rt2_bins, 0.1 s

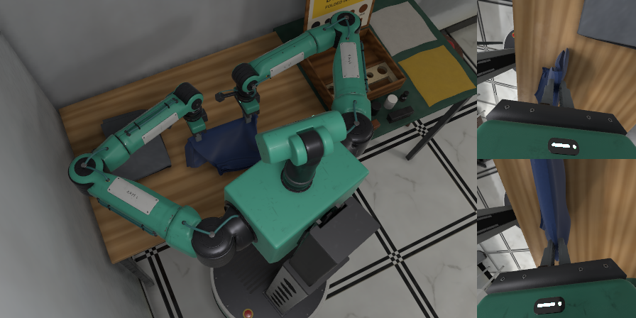R 407 -148 222, -15 4 -99, 96 -24 -15, 9. L 458 34 225, -15 3 -99, 96 -24 -15, 12. Base. Camera -145 383 1559, 30 -28 -91, -63 -78 3

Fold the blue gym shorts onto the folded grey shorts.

0 128 128 132 128 128 128 242 128 128 131 128 128 128 240 128 128 128
